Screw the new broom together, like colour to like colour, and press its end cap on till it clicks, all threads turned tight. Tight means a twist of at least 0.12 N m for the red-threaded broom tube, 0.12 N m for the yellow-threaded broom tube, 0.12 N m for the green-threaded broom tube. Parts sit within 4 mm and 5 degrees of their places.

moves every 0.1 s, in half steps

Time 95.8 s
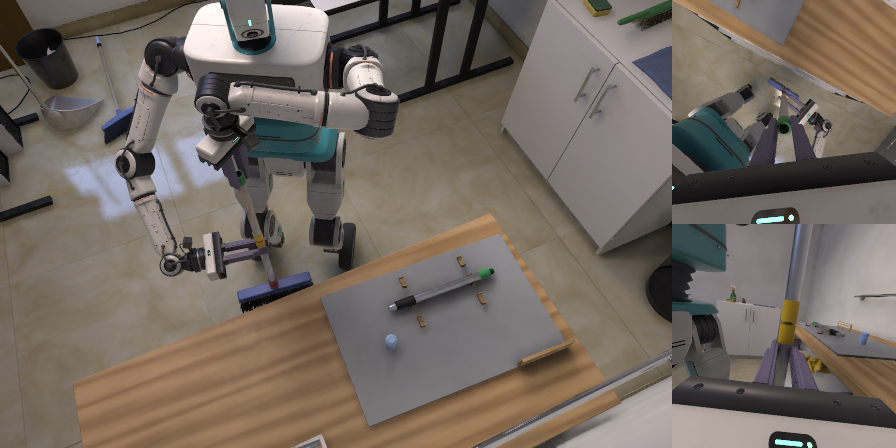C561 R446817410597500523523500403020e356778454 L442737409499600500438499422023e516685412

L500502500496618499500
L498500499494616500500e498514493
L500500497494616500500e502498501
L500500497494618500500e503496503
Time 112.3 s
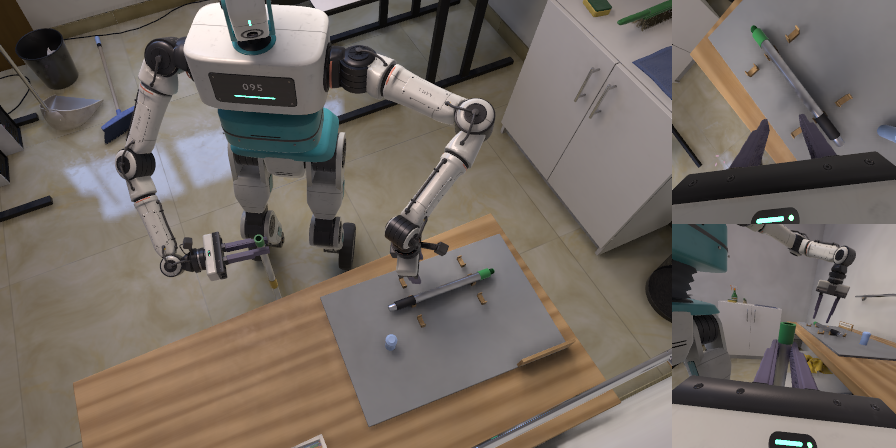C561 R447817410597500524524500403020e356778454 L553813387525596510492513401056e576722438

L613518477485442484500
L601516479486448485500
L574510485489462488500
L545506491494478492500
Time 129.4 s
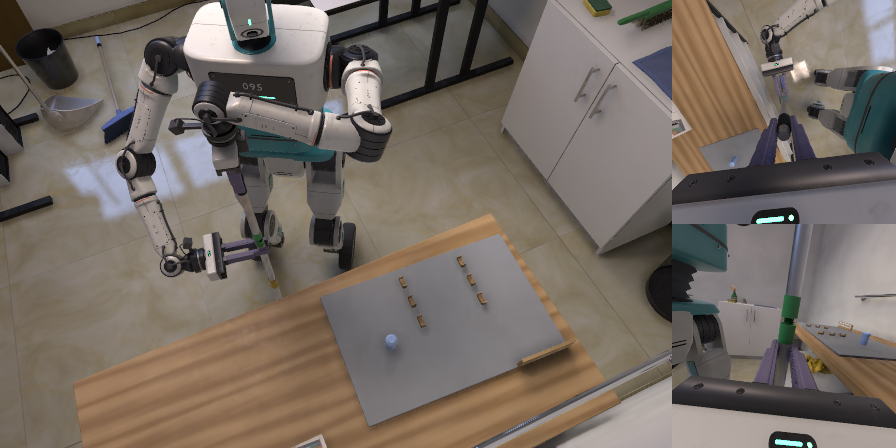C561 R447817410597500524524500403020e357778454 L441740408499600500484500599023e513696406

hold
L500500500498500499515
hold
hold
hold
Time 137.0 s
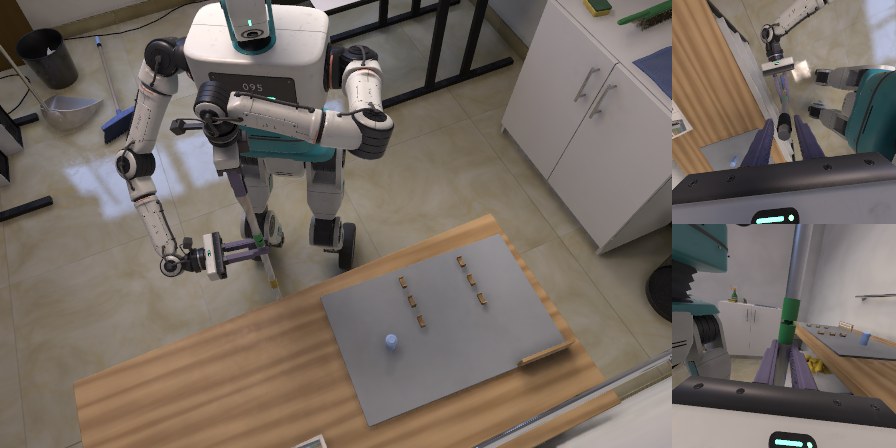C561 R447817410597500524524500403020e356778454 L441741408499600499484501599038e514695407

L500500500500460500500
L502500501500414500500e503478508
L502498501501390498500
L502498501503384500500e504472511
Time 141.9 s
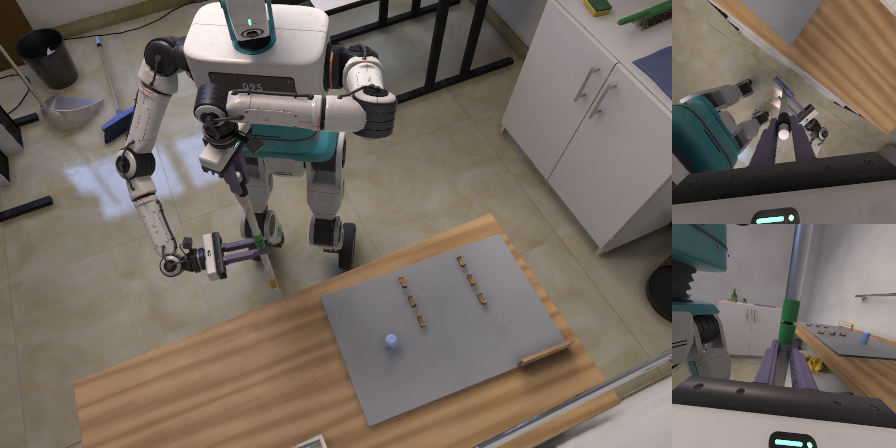C561 R447817410597500524524500403020e357778454 L441742408500600501451500413023e516685411

L500500500499618502500
L500500500499618502500e495526488
L498502499499616502500
L498502499499616502500e498516493
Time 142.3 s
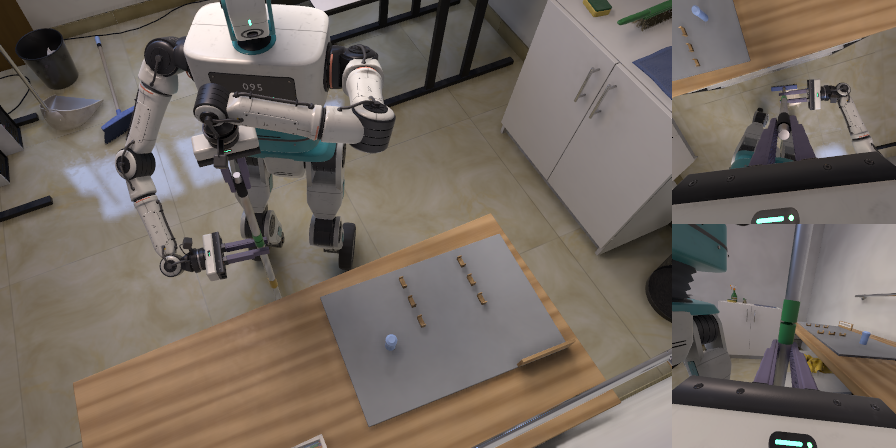C561 R446817410597500524524500403020e357778454 L441742408500600500401500484023e515692408

L500500500499618502500e500500500
L500500500499618502500e500502500
L499500502499618502500e502498501
L497500500499618502500e498502499
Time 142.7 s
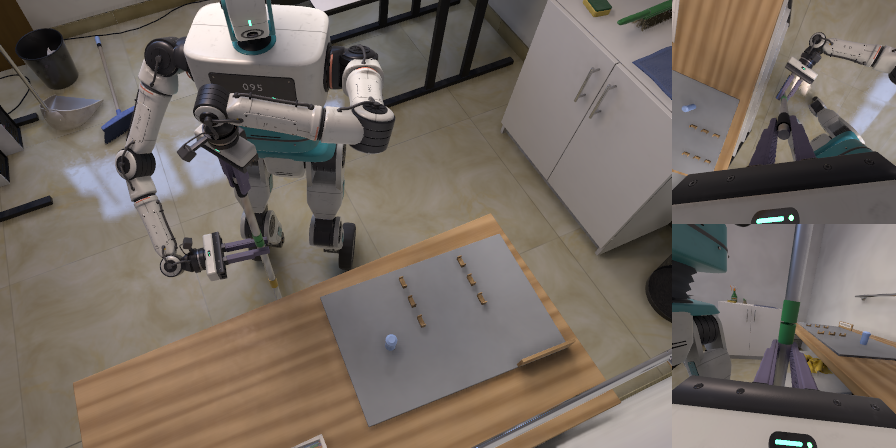C561 R447817410597500524524500403020e356778454 L441742408500600500426500567023e514692408

L500500500499616502500
L500502500499614502500e498524490
L500502500499578502500
L500500500499530502500
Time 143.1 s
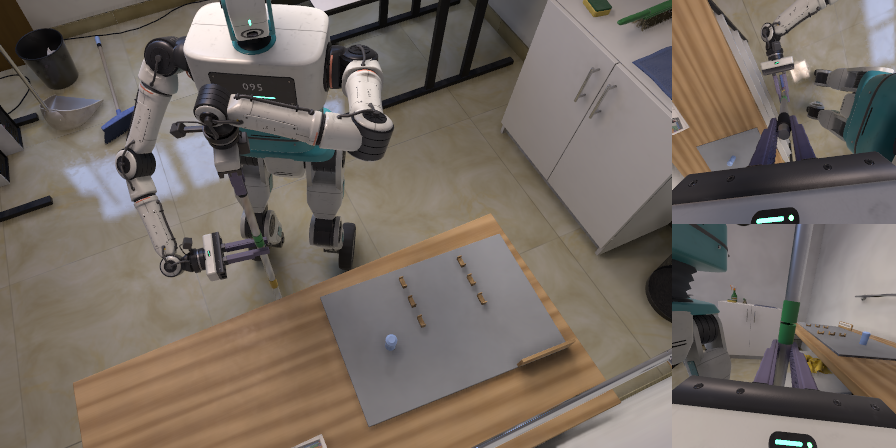C561 R446817410597500524524500403020e357778454 L441742408500600500484500599023e514695407

hold
hold
L498500499500500500515
hold
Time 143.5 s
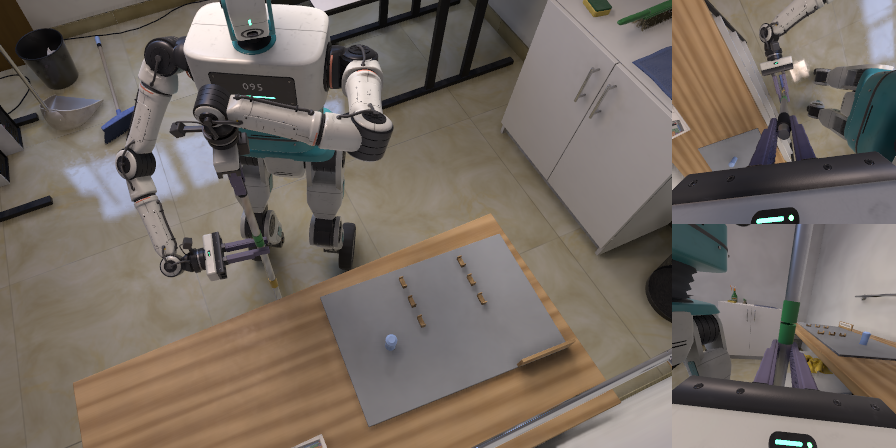C561 R447817410597500524524500403020e357778454 L441742408500600501485499599027e513696407

hold
hold
L500500500499498502500
L499500502499464502500
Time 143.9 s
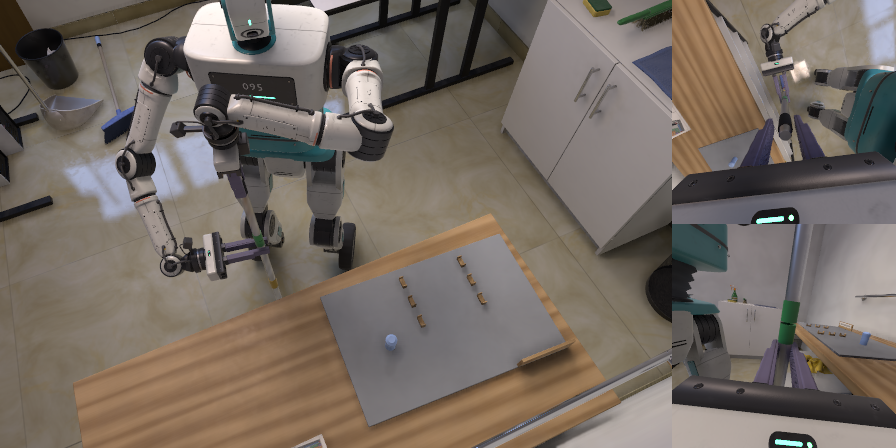C561 R447817410597500524524500403020e357778454 L441742408499600500484500599038e514696407

L500500503500418500500
L502500501501392498500e506474511
L500498500501384498500
L500498500500384500500e505472512
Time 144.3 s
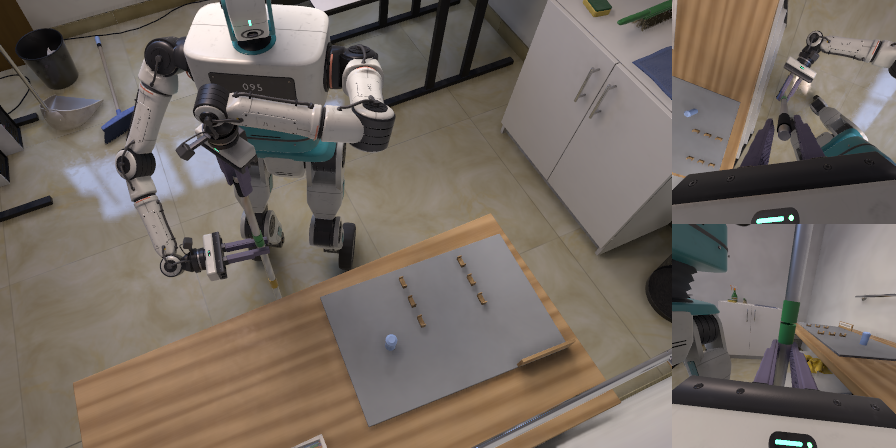C561 R447817410597500524524500403020e357778454 L441742408500600500415500553038e515691408

L500500500500384500500
L502500501500384500500e507470514
L502500501502384501500
L500500500500384500500e504470517
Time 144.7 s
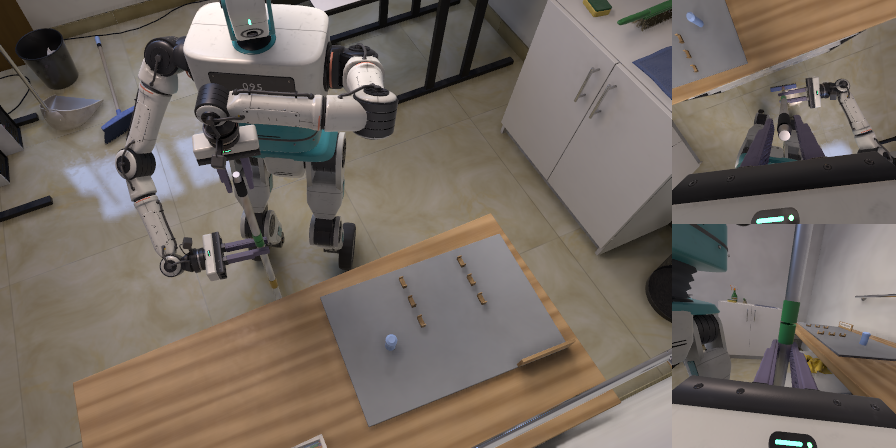C561 R447817410597500524524500403020e357778454 L441742408499600500405499468038e516685411

L500500500501384498500
L499498502501384498500e501468520
L500500500501384498500
L502500501501386498500e499466523
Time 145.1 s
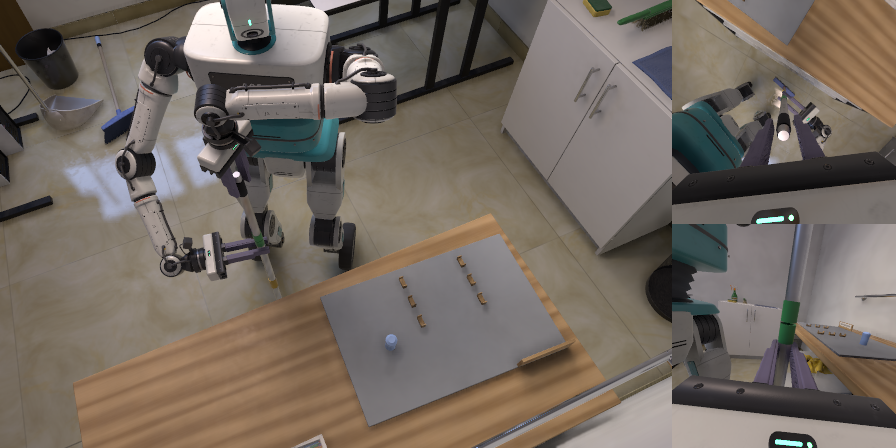C561 R447817410597500524524500403020e357778454 L441742408500600501464501407038e516678415

L500500500500386500500
L500498500500384500500e499466526
L500500500501384498500
L500500500501384498500e493466529
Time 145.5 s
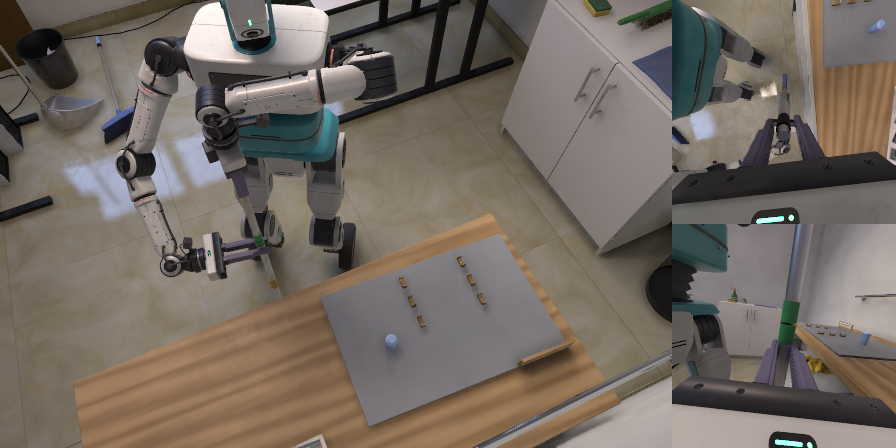C561 R447817410597500524524500403020e357778454 L441742408500600501550501413038e515671421

L500500500500384500500
L500498500500384500500e491464535
L499498502501386498500
L499500502501386498500
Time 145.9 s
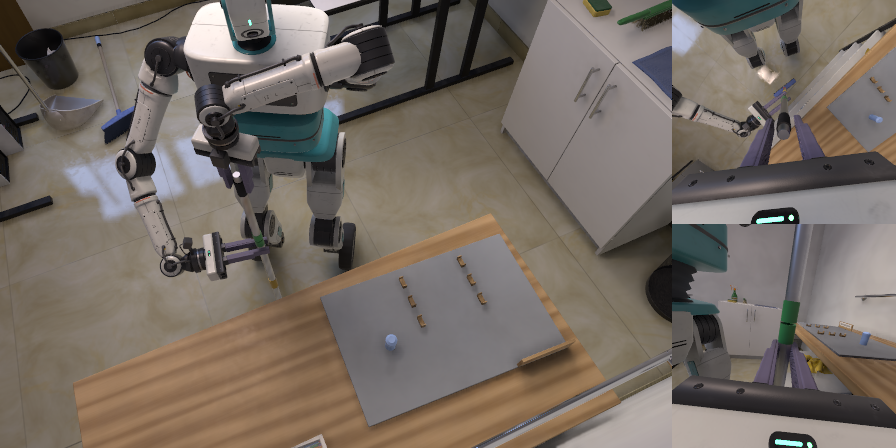C561 R447817410597500524524500403020e357778454 L441742408500600501599501483038e513664428

L500500500500384500500e499492510
L502500501500384500500e502498504
L503500500501384498500e500496503
L500500500501384498500e499498502
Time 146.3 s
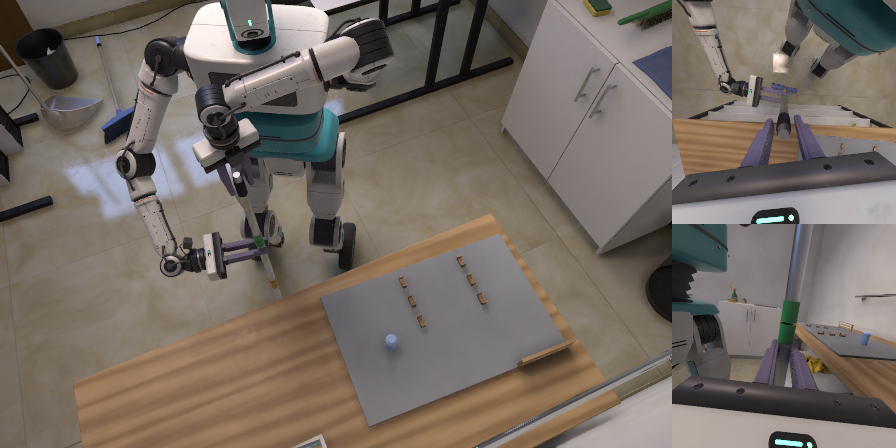C561 R447817410597500524524500403020e357778454 L441742408499600501582500557038e512662430

L499500502500386500500
L500500500500420500500
L500498500500466500500
hold
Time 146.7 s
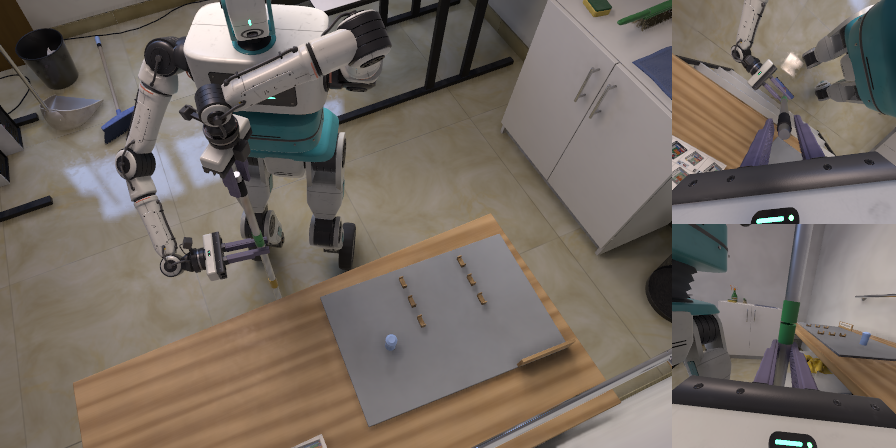C561 R447817410597500524524500403020e357778454 L441742408499600501536500593038e511660433

L500500500
L500500500500502500462
hold
hold
hold
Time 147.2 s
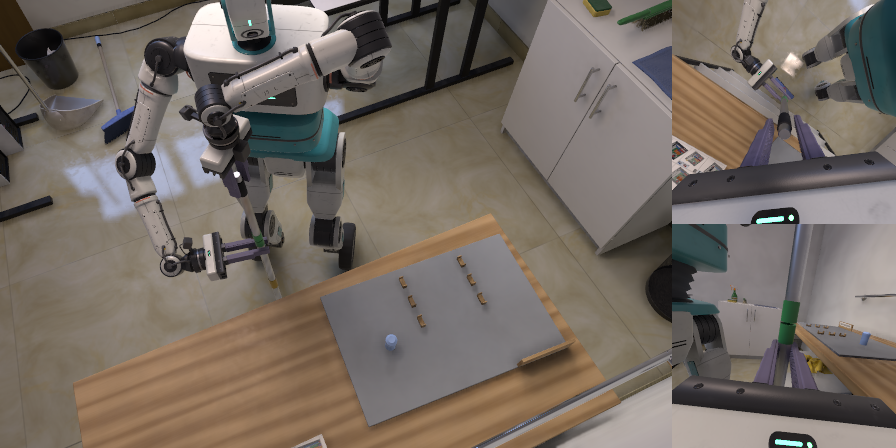C561 R447817410597500524524500403020e357778454 L441742408499600501537500593038e511660433

hold
hold
hold
L499500502500532500500e512522474
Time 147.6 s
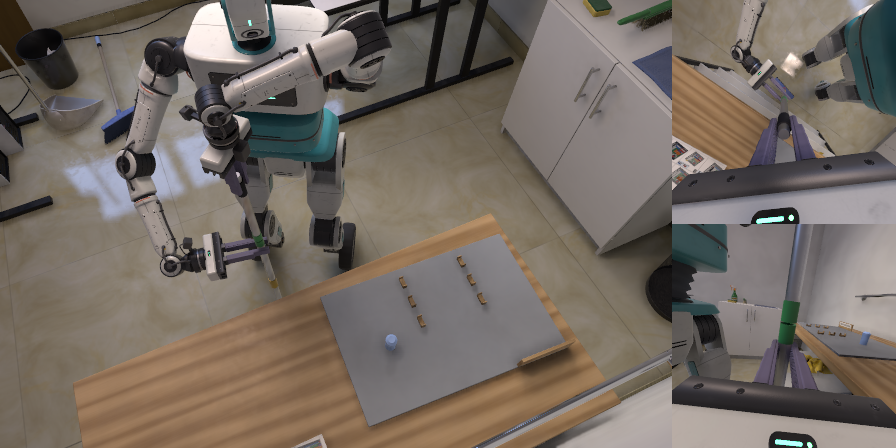C561 R447817410597500524524500403020e357778454 L441742408499600501537500593023e511660432

L499500502499578502500
L501502498499602502500
L501502498500608503500
L500500500499608502500e511532470
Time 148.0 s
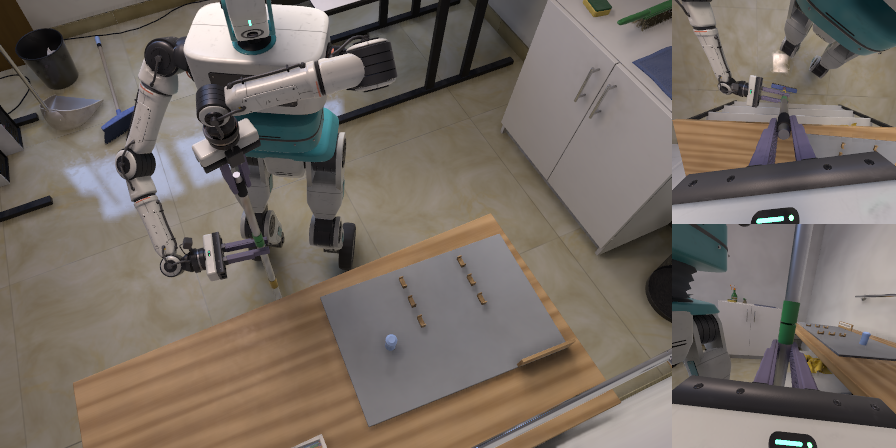C561 R447817410597500524524500403020e357778454 L441742408499600501588500547023e515668423

L497500500499608502500
L497502500499608502500e505530476
L500502500499608502500
L500500500499608502500e506530478
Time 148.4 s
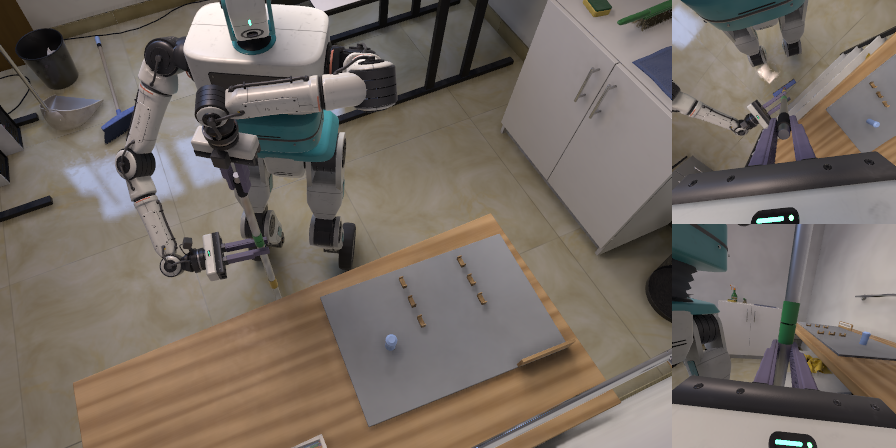C561 R446817410597500524524500403020e357778454 L441742408500600501597500478023e516675418

L500500500499610502500
L498502499500610503500e505524486
L498502499500608503500
L499500502499608504500e503522487
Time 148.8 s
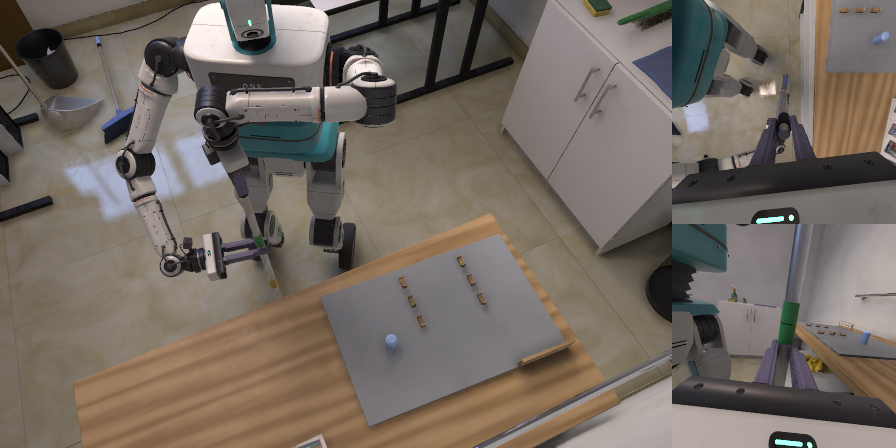C561 R447817410597500524524500403020e356778454 L441742408500600501540501408023e516681414

L499500502499608504500
L499500502499608504500
L499502502500608503500e502528486
L497502500500610503500
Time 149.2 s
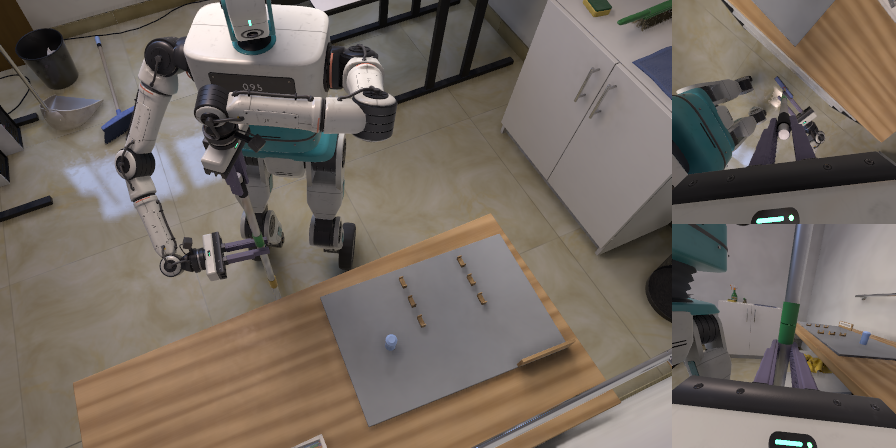C561 R446817410597500524524500403020e356778454 L441743408500600501460500409023e515687411

L499500502500610503500e501526487
L500502500500608503500
L500502500500608503500
L499502502500608503500e501520493
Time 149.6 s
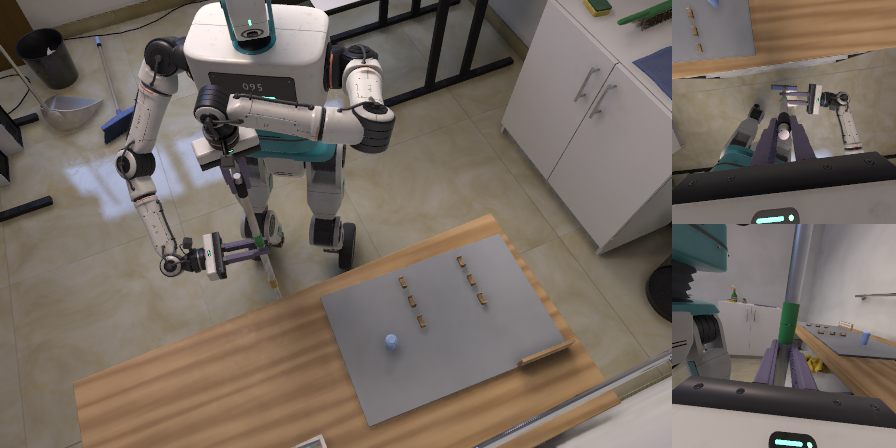C561 R446817410597500524524500403020e357778454 L441743408500600501409500459023e514693408

L499500502500608503500e503502500
L499500502500610503500e506492502
L499500502500610503500
L500502500500604503500e504504498
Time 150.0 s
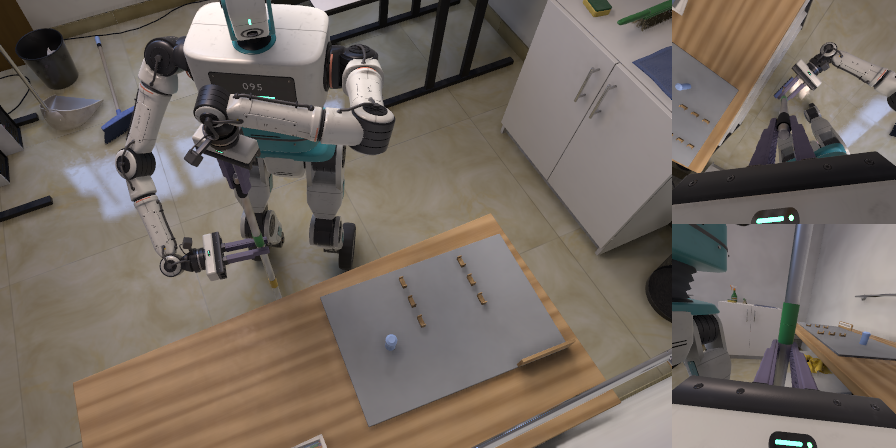C561 R446817410597500524524500403020e357778454 L441743408500600500413500548023e514693408

L500502500500596503500e506496502
R502498501500498500500 L499500502500586503500
L499500502500578503500
L500502500502562501500e501512496
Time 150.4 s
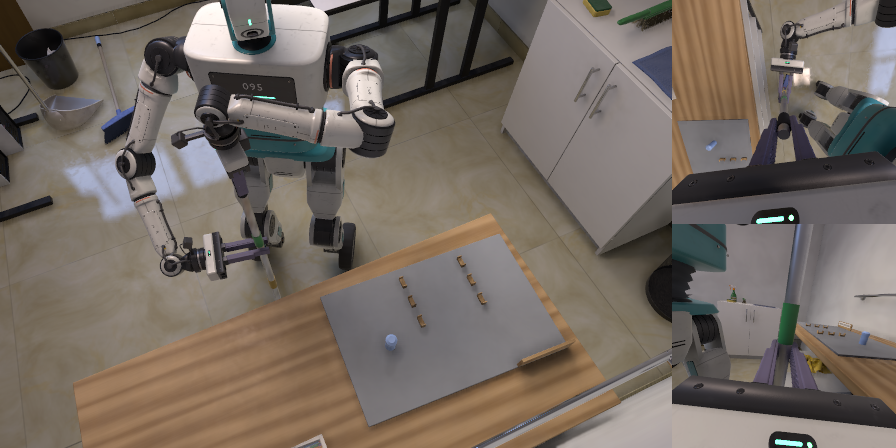C561 R447817410597500523523500403021e357778454 L441743408499600500454500589023e514695407

L499500502502544501500
L500500503500528500500
L500500503500518500500
L500500500
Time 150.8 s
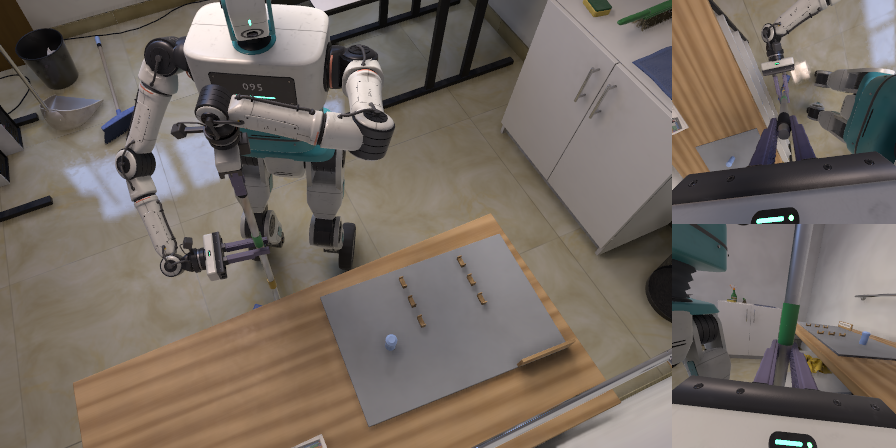C561 R447817410597500523523500403020e357778454 L441743408499600500482500598023e514695407

hold
hold
hold
L502500501502502501533
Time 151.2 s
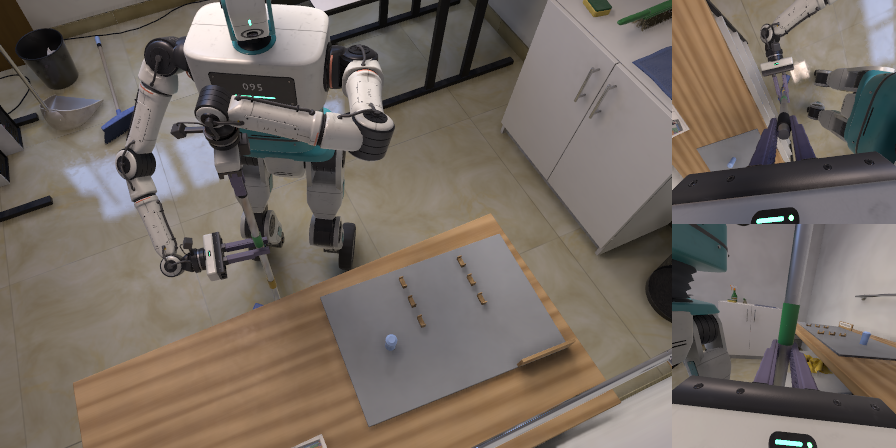C561 R447817410597500524524500403020e357778454 L441743408499600500483500599023e514696407

hold
hold
L499500502
R500498500
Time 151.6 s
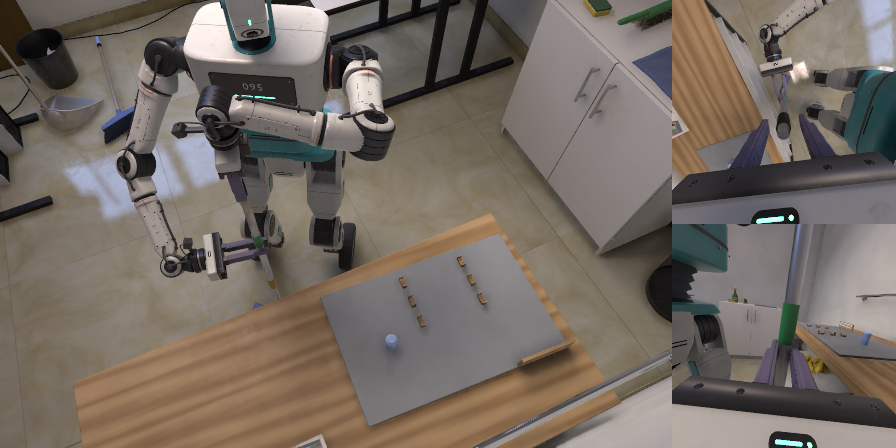C561 R447817410597500524524500403020e357778453 L441743408499600501484499599056e515696407

hold
L500492500
L500474500500496500500
L501452498498492499500
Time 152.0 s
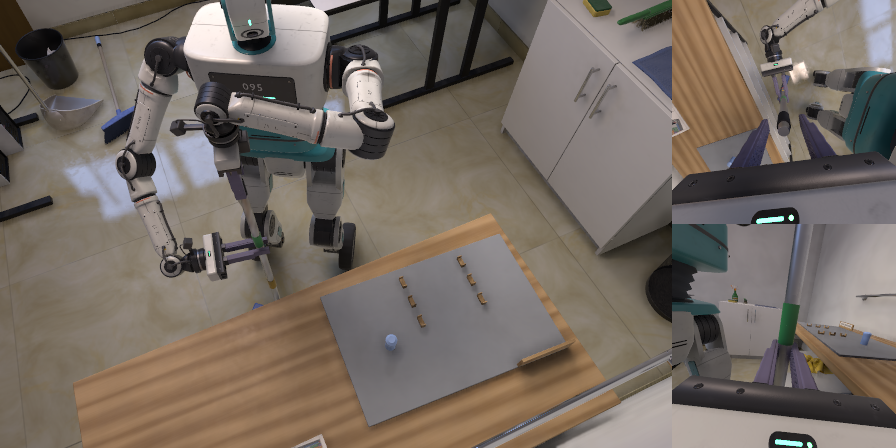C561 R447817410597500524524500403020e357778453 L441739408499600501482499598056e514695407

L505428497498486499500
L516430490497482500500
L534466476492478503500e535478512
L553510461488476505500e563500507
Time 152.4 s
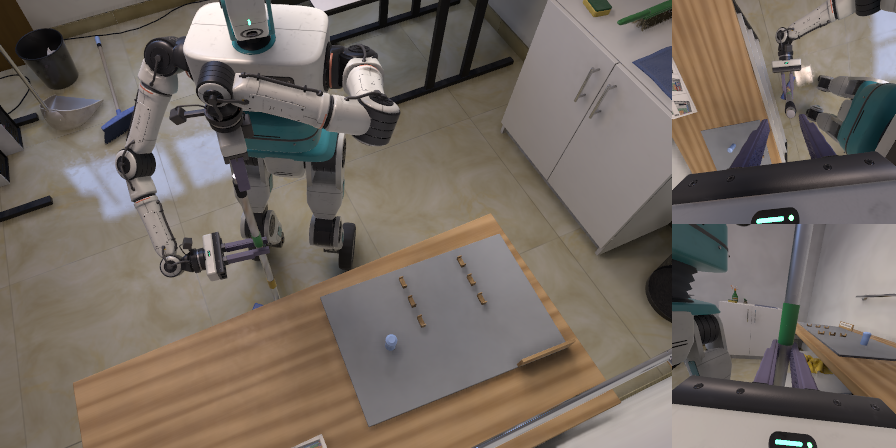C561 R447817410597500524524500403020e357778453 L446729404497600496468503595056e516688410

L569550449485474505500e585528503
L578574441483472507500e595544503
L579582439482474508500
L578580441481474510500
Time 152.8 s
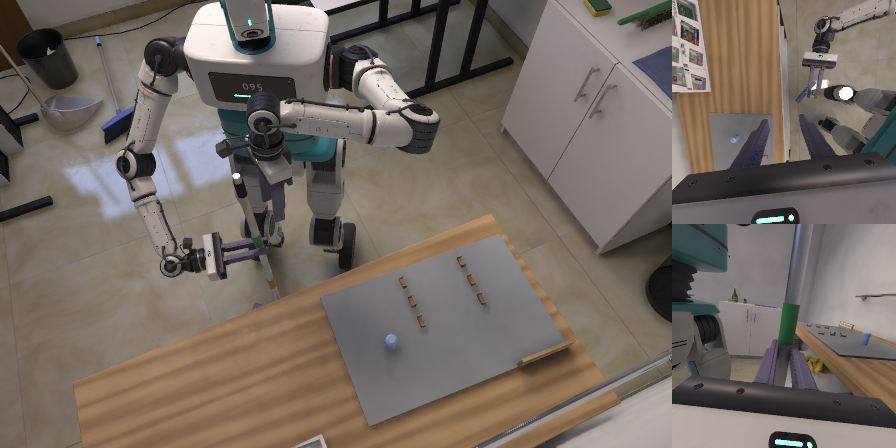C561 R447817410597500524524500403020e357778453 L461743393494599484451511586056e537697411

L578580441481474510500
L578580441481474510500
L580580442482474511500
L580578442484474512500
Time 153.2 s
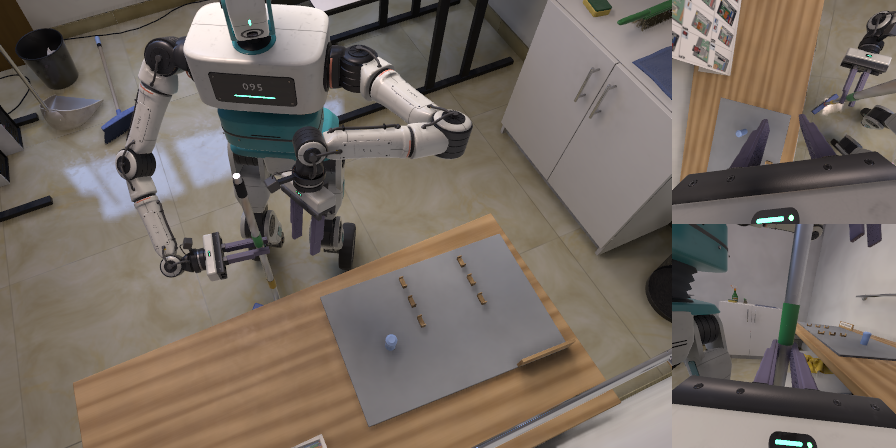C561 R447817410597500524524500403020e357778453 L479760380491595469433517573056e557710419

L579578439483474514500e570546556
L578578441481476515500
L580578442483476517500
L580578442483476517500
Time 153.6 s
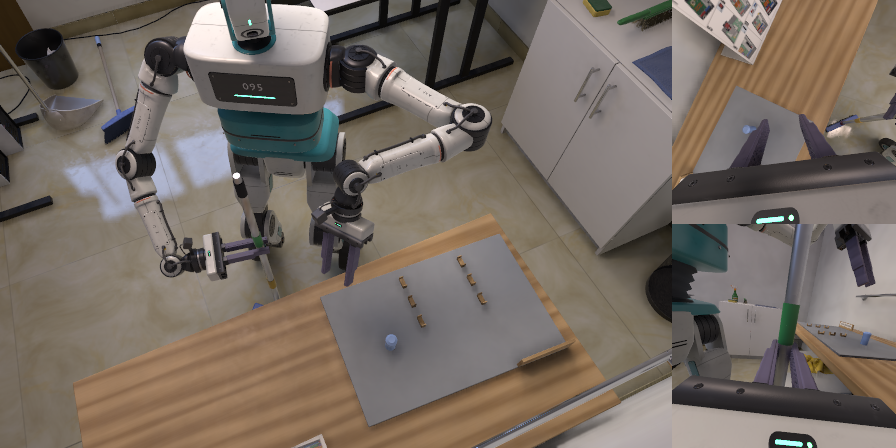C561 R447817410597500524524500403020e357778453 L498780365487587453417516554056e571721432

L578578441483476517500
L578576441484478518500
L579578439483478520500
L578576441483478520500
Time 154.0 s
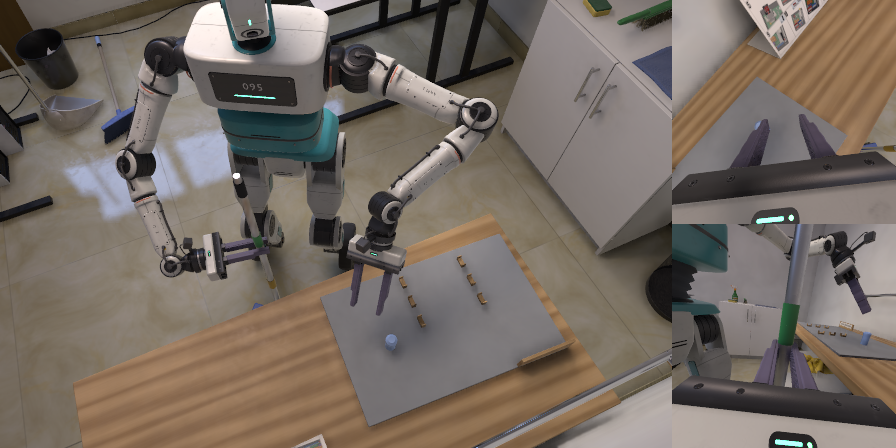C561 R447817410597500524524500403020e357778453 L516798352484579441408510537056e578727443

L576572444484480521500
L566562452486482519500
L547544464491488513500
L527526478493492508500
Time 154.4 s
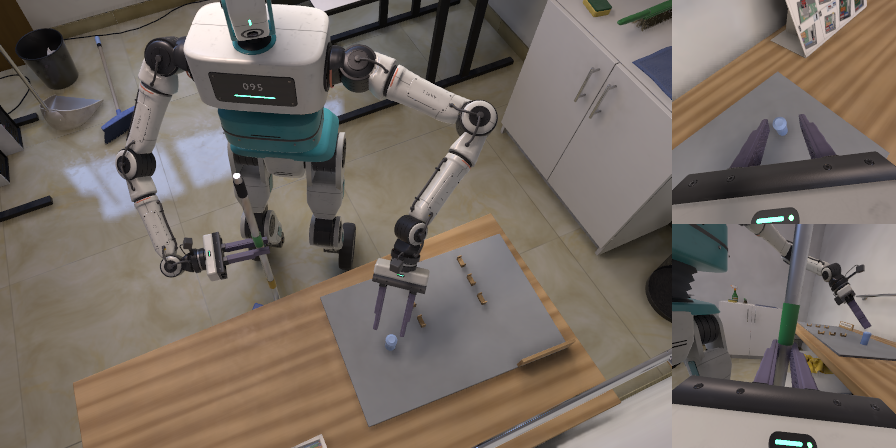C561 R447817410597500524524500403020e357778453 L529810343482572433404501527056e579732446

L511512488
L502502494499498502500
L500498497
hold
hold
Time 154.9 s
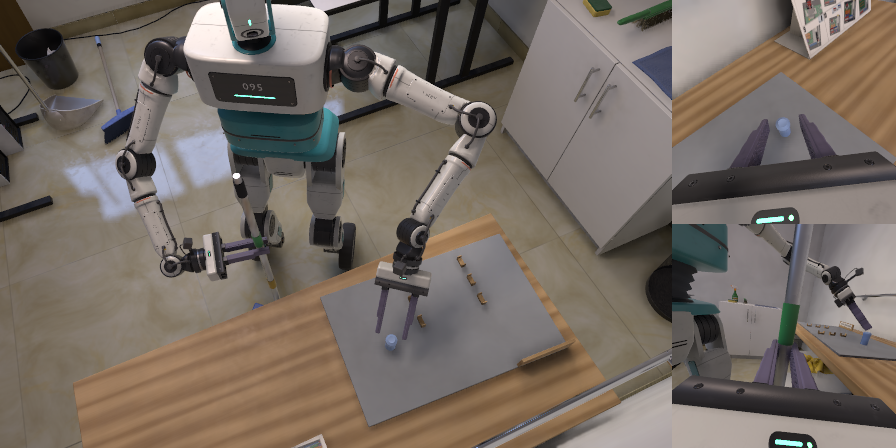C561 R447817410597500524524500403020e357778453 L529811342482571432403500525056e579733446

L502498494
L503498487500498500500
L504498490
L501500496
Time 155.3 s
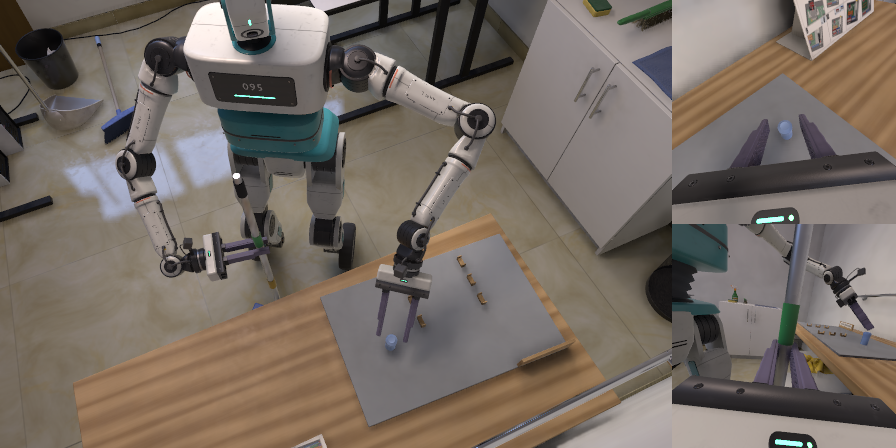C561 R447817410597500524524500403020e357778453 L530810340483571431403500524056e579733445

hold
hold
hold
L500508497500500500496
L500518494
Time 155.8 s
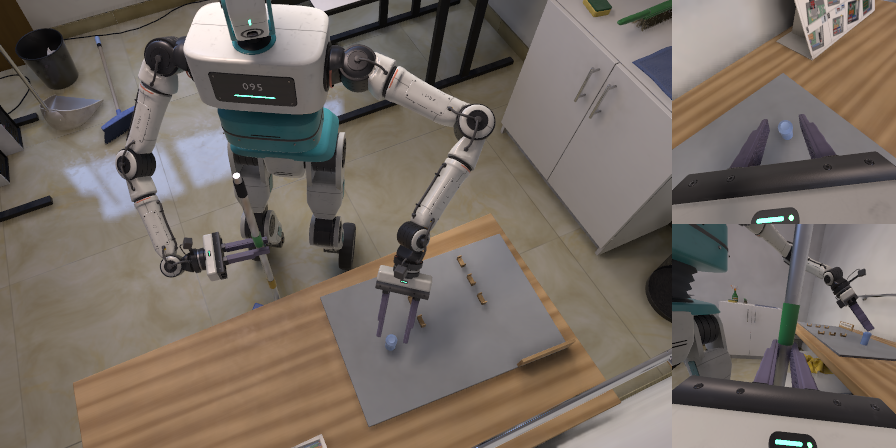C561 R447817410597500524524500403020e357778453 L530812340483571431403500524056e578733444

L498526493
L497528492
L498522493
L501512496499500502500
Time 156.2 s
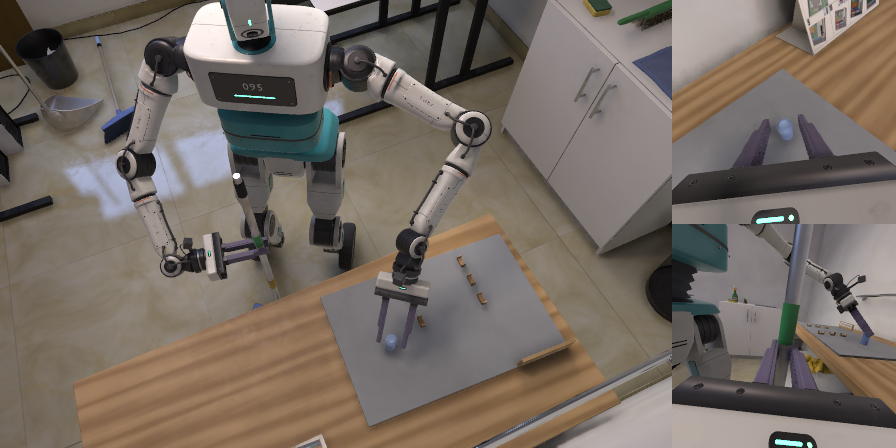C561 R447817410597500524524500403020e357778453 L530817338483571432403500524052e576736442

L501504498
L500502500
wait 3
L500500500500500500460
L500500500500500500460
L500500500500500500460
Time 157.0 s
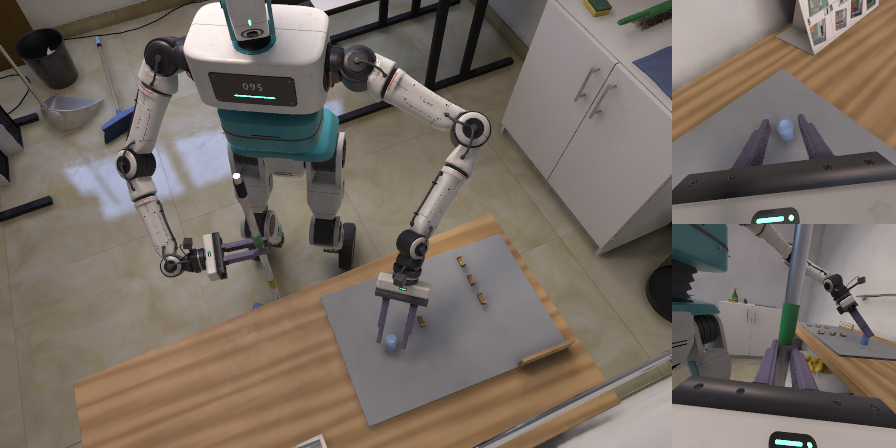C561 R447817410597500524524500403020e357778453 L530818338482570431403500524052e576736442

hold
hold
L500498500500500500463
hold
hold
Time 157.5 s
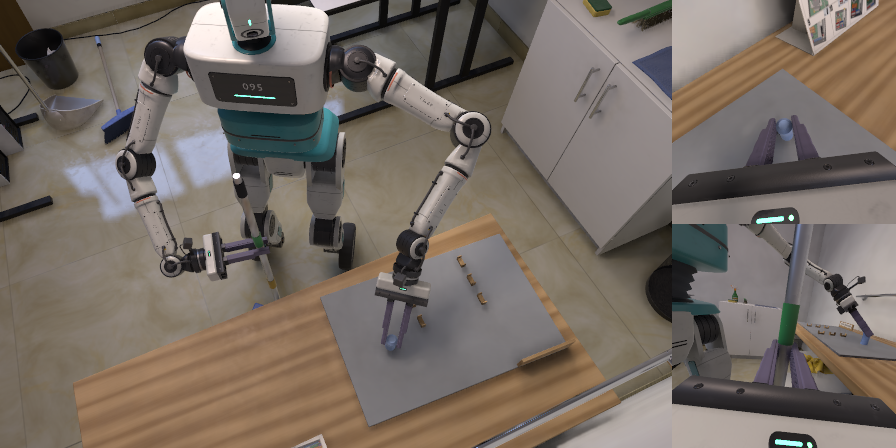C561 R447817410597500524524500403020e357778453 L530817338482570431403500524028e576736442

L500492503
L498480506
L492458512
L486434519500502500500
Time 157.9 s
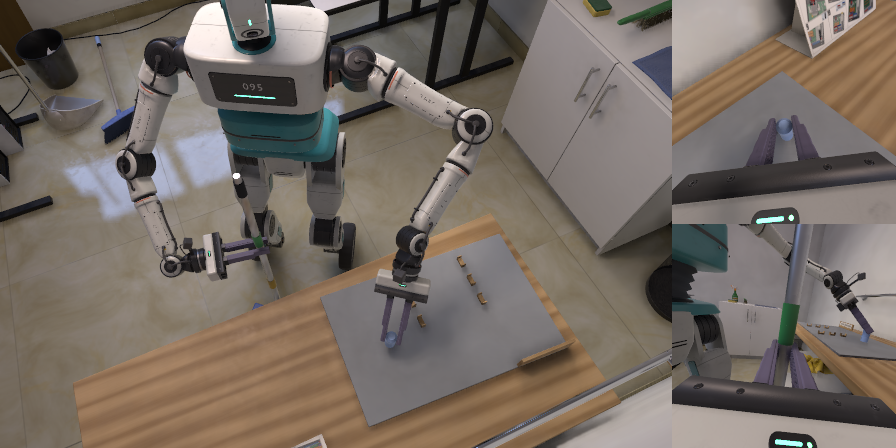C561 R447817410597500524524500403020e357778453 L529813339482570431403500524028e578734444

L472418532500506500500
L455410540500512500500
L439404545500516500500
L430404550500518500500
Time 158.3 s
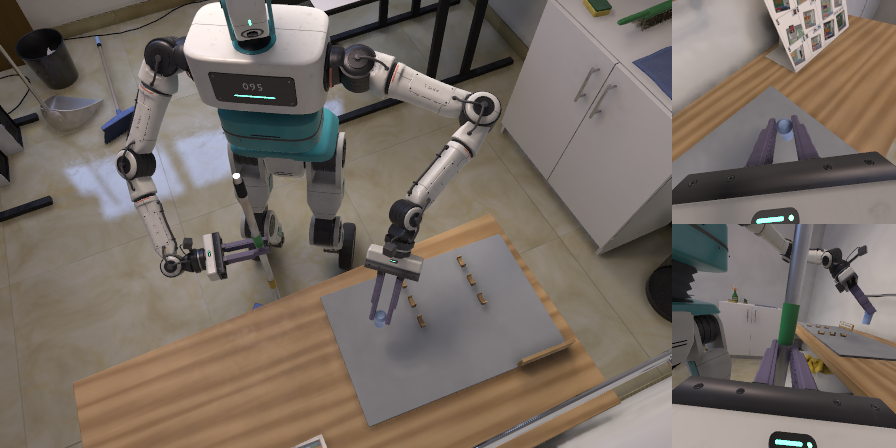C561 R447817410597500524524500403020e357778453 L520793348477570432405500532028e581728450

L426404552500520500500
L426404552502520501500
L426402552502520501500e501476496
L424402553500520500500e496476486
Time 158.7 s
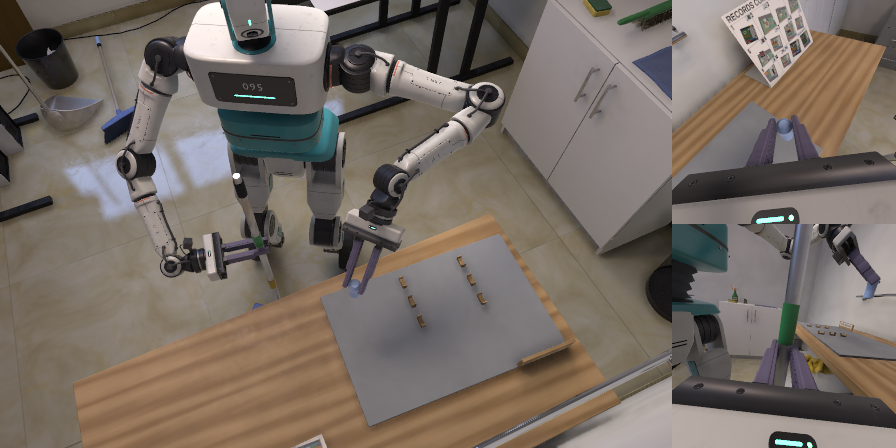C561 R447817410597500524524500403020e357778453 L504772359468570436411500545028e582723451

L424402553500522500500e490480481
L426404552500522500500e485474474
L426404552502520501500e481470464
L424402553502520501500
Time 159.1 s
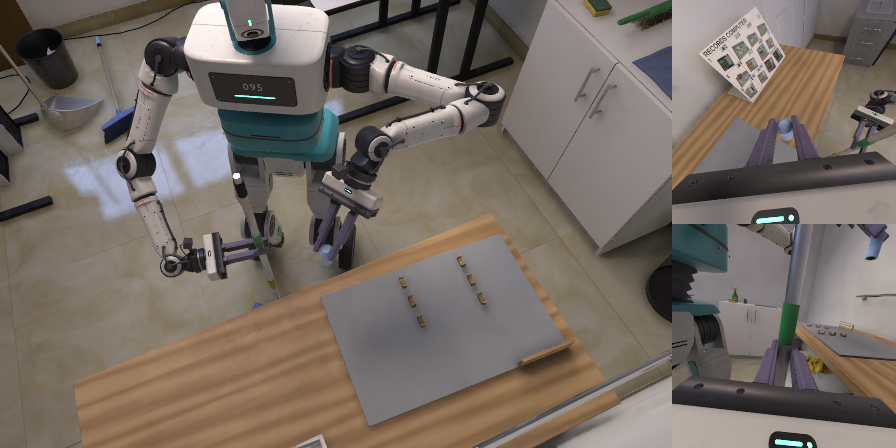C561 R447817410597500524524500403020e357778453 L487750371459570442419500558028e580717446

L424402553500520500500
L426402552500520500500
L426404552500520500500
L427404553500520500500
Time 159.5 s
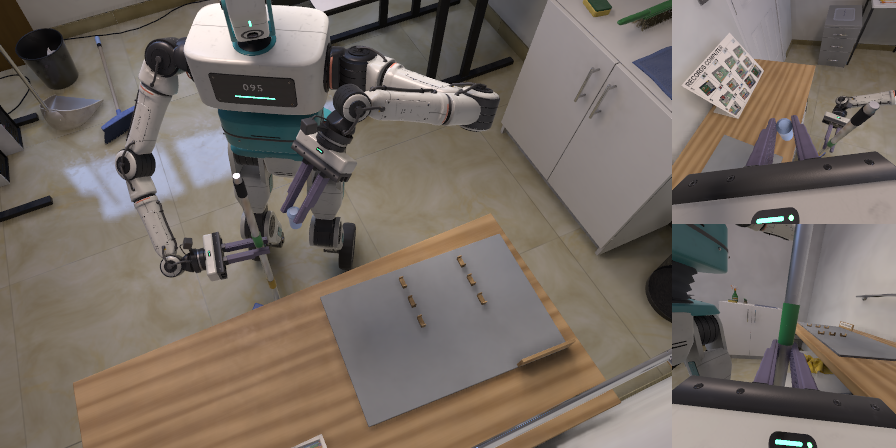C561 R447817410597500524524500403020e356779453 L473731381452571448427500569028e572708435

L427410553500518500500
L426422555500516503500e447442464
L422446556500512503500e445444468
L422474556e440450469
